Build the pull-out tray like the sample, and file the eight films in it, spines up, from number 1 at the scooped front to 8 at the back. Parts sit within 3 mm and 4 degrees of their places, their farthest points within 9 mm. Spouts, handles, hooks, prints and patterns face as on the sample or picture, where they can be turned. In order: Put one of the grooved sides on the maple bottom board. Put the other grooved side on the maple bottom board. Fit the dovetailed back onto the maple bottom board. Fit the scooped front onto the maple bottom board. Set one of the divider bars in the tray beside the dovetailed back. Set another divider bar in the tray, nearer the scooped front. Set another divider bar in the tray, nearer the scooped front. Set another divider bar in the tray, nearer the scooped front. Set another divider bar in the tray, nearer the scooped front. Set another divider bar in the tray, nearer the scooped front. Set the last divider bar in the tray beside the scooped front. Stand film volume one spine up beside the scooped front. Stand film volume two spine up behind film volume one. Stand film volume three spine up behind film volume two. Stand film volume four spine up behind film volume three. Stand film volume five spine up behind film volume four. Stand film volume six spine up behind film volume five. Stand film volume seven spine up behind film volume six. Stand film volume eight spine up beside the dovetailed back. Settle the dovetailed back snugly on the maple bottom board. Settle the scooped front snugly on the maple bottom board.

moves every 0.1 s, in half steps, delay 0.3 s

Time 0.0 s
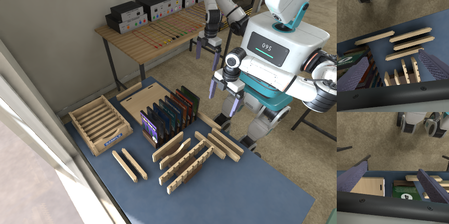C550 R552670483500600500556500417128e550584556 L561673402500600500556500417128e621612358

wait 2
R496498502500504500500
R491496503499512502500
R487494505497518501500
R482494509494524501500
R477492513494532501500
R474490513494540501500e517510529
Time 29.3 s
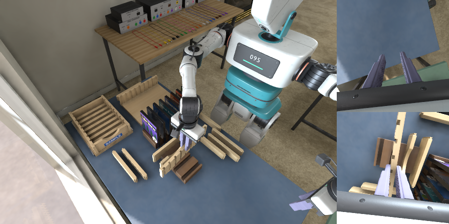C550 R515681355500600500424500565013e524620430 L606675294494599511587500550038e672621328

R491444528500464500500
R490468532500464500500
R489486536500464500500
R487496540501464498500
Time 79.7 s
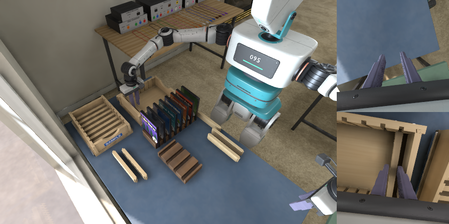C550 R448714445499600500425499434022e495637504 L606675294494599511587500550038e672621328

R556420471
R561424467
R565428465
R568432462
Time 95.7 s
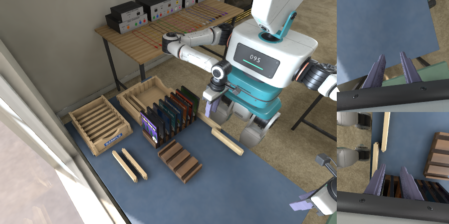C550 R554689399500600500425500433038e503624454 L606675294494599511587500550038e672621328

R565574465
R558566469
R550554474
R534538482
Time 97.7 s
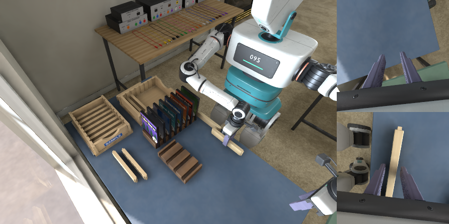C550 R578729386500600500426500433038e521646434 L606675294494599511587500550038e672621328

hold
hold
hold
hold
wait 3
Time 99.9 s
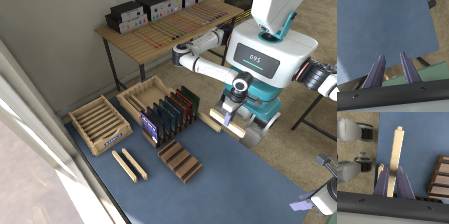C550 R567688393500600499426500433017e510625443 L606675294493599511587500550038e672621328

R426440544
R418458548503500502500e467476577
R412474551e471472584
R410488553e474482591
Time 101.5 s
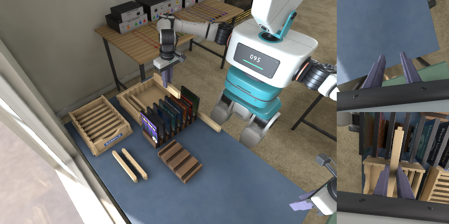C550 R491669438498600502425500434017e496621509 L606675294493599511587500550038e672621328

R414530550501500503500
R423550544
R436570536
R456588525
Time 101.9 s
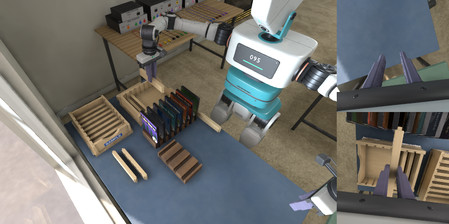C550 R471672450498600503425500434017e498624517 L606675294493599511587500550038e672621328

R473594515
R487590508
R496578502
R500554500
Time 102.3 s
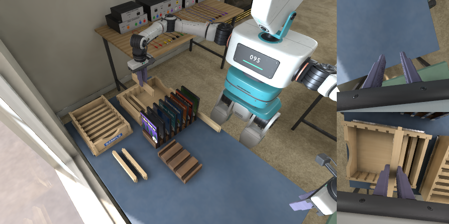C550 R460691457498600503425500434017e499629520 L606675294493599511587500550038e672621328

R501532498
R501514498
hold
hold
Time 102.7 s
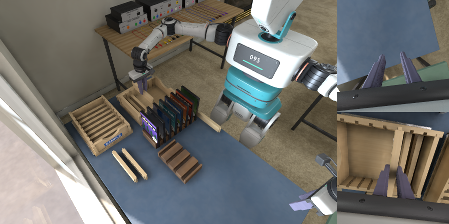C550 R460704457497600503425500434017e499633520 L606675294494599511587500550038e672621328

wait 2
R500500500
R501504498502500501500
R501506498
R500508500
R500510500
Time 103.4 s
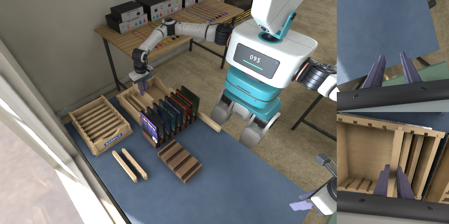C550 R460704457497600503425500434017e499633520 L606675294494599511587500550038e672621328

R500510500
R501508498
R504506498
R504508498498500499500
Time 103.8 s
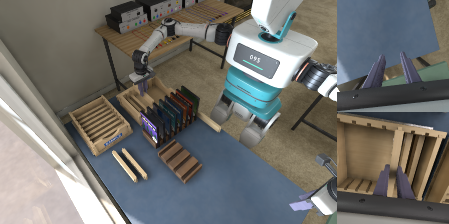C550 R460706457497600504425500434017e499633520 L606675294494599511587500550038e672621328

R501512498498500496500
R501518498498500496500
R500522500497500498500
R500520500497500498500
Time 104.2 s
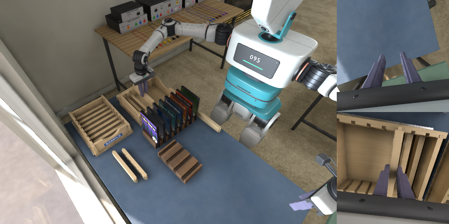C550 R460707457498600502425500434017e499634520 L606675294493599511587500550038e672621328

hold
hold
R501518498
R501528498
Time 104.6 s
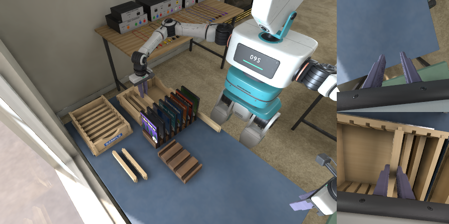C550 R460709457500600500425500434017e499634520 L606675294493599511587500550038e672621328

R500544500
R500554500
R500562500
R500562500
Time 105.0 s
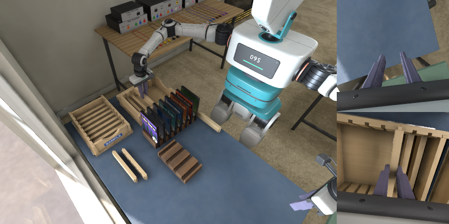C550 R460712457500600501425500434017e499636520 L606675294493599511587500550038e672621328

R500550500
R500534500
R500522500
hold
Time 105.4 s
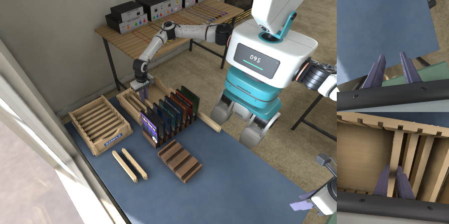C550 R460723457500600501425500434017e499639518 L606675294493599511587500550038e672621328

hold
R500512500
R500504500500500500510
R500502500500498500508
hold
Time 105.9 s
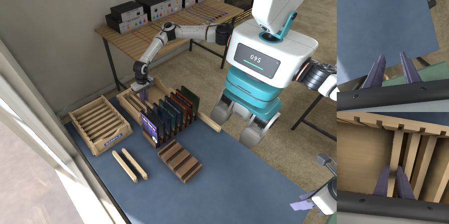C550 R460724457500600500425500434017e499639518 L606675294493599511587500550038e672621328

hold
hold
hold
R500498500
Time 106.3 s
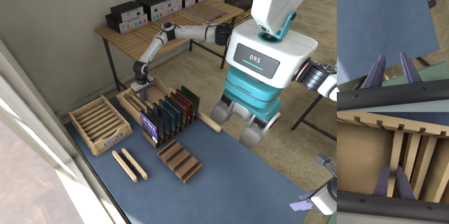C550 R460724457500600500425500434026e499639519 L606675294493599511587500550038e672621328

R500492500
R500484500
R499474502
R498468503
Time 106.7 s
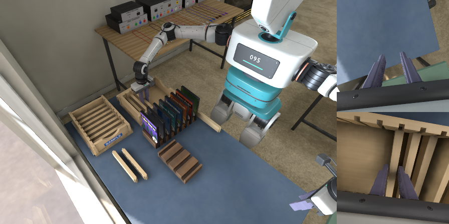C550 R460724457500600500425500433025e499639519 L606675294494599511587500550038e672621328

R497474505501502498500
R494484505
R495492504
hold
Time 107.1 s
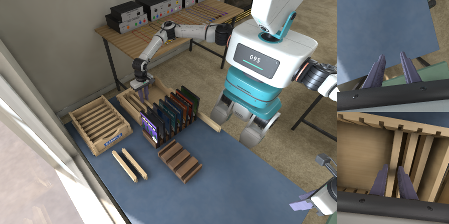C550 R459718457500600500425500433025e499637520 L606675294494599511587500550038e672621328

hold
R500502500499500502475
hold
R500500500
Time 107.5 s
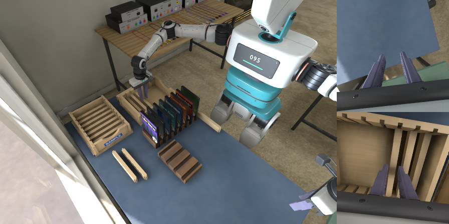C550 R459716458500600501425501434025e499637520 L606675294494599511587500550038e672621328

hold
hold
hold
R500502500
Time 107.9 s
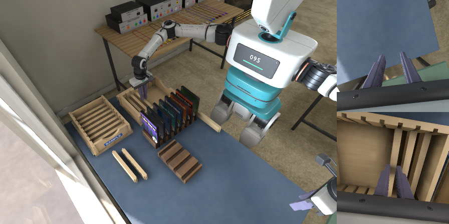C550 R459716458500600500425500434000e499637520 L606675294494599511587500550038e672621328

R500508500
R500516500
R500520500
R500522500
R500522500
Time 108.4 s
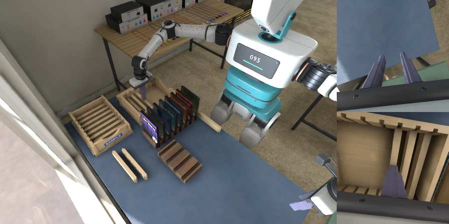C550 R459718458500600500425500434000e499637520 L606675294494599511587500550038e672621328

R500528500e497500493
R500534500501500498500
R500538500
hold
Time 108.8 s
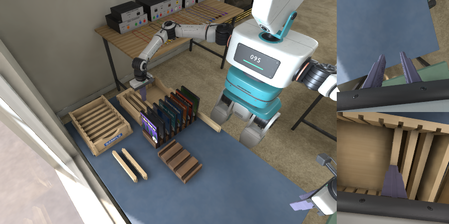C550 R459719458499600500425499434000e499637520 L607675294493599511587500550038e672621328

R500536500
R500524500
R500510500
R500508500
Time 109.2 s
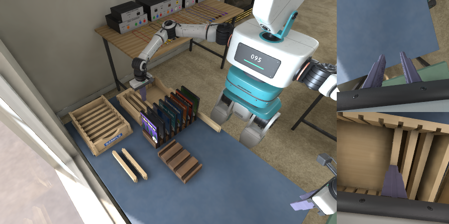C550 R459719458500600500425500434000e499637519 L607675294493599511587500550038e672621328

hold
hold
hold
R500496500
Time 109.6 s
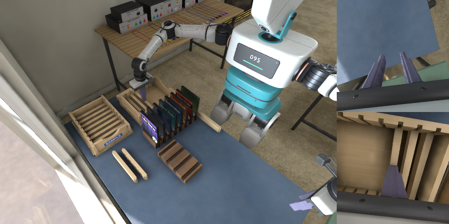C550 R459719458500600500425500434000e499637519 L606675294493599511587500550038e672621328

R501482498
R507456497
R515434496500500500538
R530420489
R546416483
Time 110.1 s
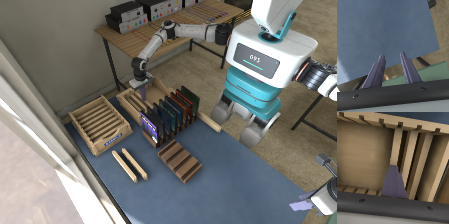C550 R459717458500600500425500434000e499635520 L606675294494599511587500550038e672621328

R558418479
R566424478
R573432475
R577438473
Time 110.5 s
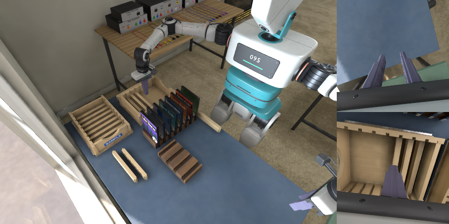C550 R467699455500600500425500434006e500631523 L606675294494599511587500550038e672621328

R585452468
R593470467e493482478
R597486465e490488476
R597496465e488494465
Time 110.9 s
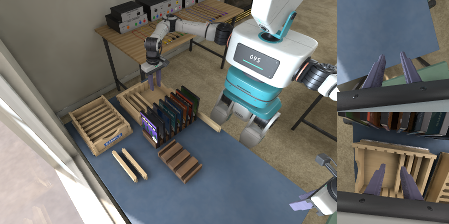C550 R483684449499600500425500434038e499628521 L606675294494599511587500550038e672621328

R600500464
R600500464
R600500464498498499500
R597502465
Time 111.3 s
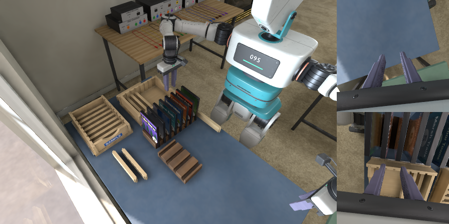C550 R505681442499600501425500434038e496626513 L606675294494599511587500550038e672621328

R597502465
R599502466
R597510465e500486408
R593524467e508494404
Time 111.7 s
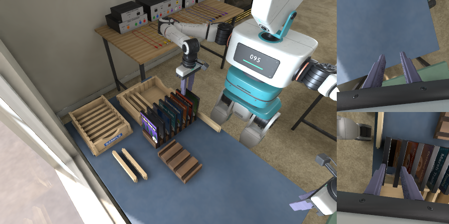C550 R527681434499600500426499433038e493625497 L606675294494599511587500550038e672621328

R580546472
R562568477499500497500
R539588486
R519596494
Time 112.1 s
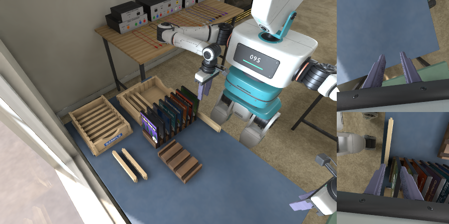C550 R548685426499600500426499433038e495624476 L606675294494599511587500550038e672621328

R508590498
R503576499
R498552499
R497530501
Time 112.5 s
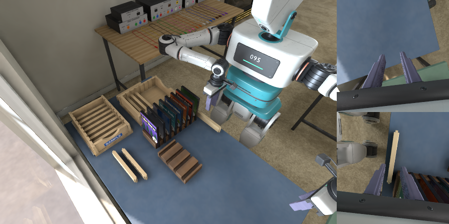C550 R556704424500600501426500433038e497636470 L606675294494599511587500550038e672621328

R500514500
hold
hold
hold
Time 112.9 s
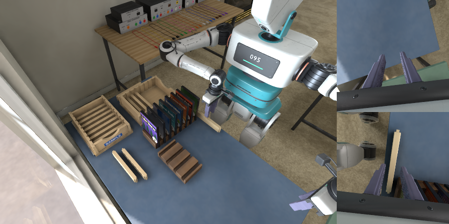C550 R556714424500600500426500433038e497641470 L606675294494599511587500550038e672621328

R499506502
R499516502
R500532500
R500544500e504516498
R500548500
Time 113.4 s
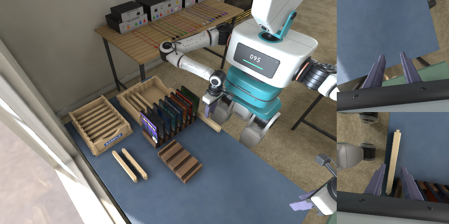C550 R556716424500600500426500433038e497642471 L606675294494599511587500550038e672621328

R498544499
R500532500
R500520500
R500510500
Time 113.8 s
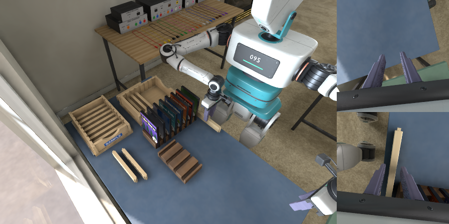C550 R556725424500600500426500433038e498646471 L606675294494599511587500550038e672621328

hold
hold
R500498500500500500462
hold
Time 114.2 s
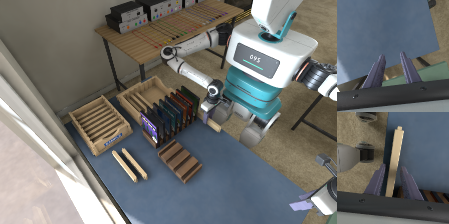C550 R555729424500600500426500433038e498648471 L606675294494599511587500550038e672621328

R500500500
hold
hold
hold
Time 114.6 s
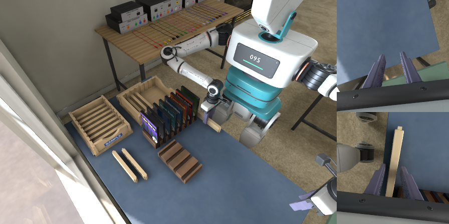C550 R555729424500600500426500433030e498648471 L606675294494599511587500550038e672621328

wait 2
R500488500
R500474500
R500450500
R500426500
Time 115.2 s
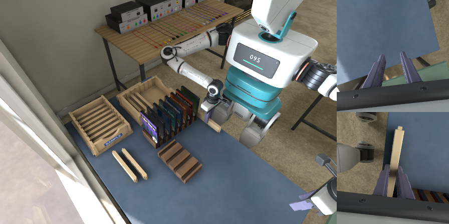C550 R555729424500600500426500433017e498648471 L606675294494599511587500550038e672621328

R500406500
R500396500
R497394501
R493394503
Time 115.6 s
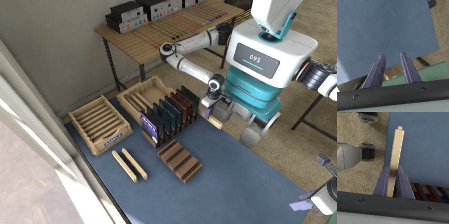C550 R555716424500600500426500433017e497640471 L606675294494599511587500550038e672621328

R480396508
R465402515502500501500e494440537
R448414523
R434424530
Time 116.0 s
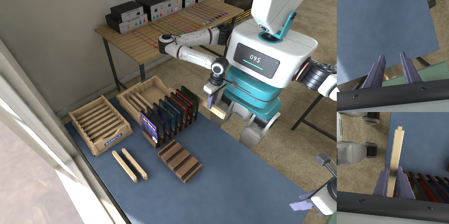C550 R554692424500600500426500433017e495627473 L606675294494599511587500550038e672621328

R420440535
R411456538502500501500
R404476541
R401492541503500502500
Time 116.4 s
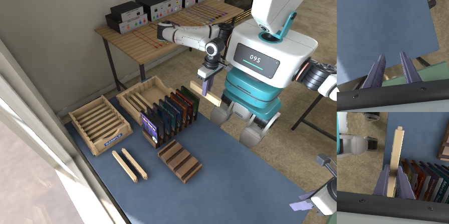C550 R542673430500600500426500433017e494619489 L606675294493599511587500550038e672621328

R400498543
R400500543502502504500e515508571
R399502545
R398502542502500504500
